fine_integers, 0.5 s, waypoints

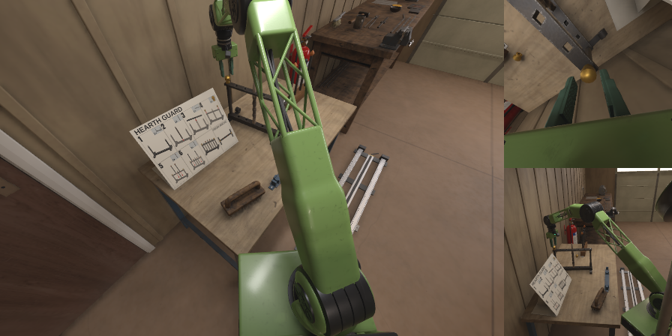R 1009 259 1011, 0 0 -100, -45 89 0, 40. Base. Camera 15 190 1488, 62 -4 -78, -6 -100 0
100908,25853,101061,-7326,30531,5,3973,0,0,0

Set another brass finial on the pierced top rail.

103530,18655,99984,-15847,26866,-695,3898,1,0,-3
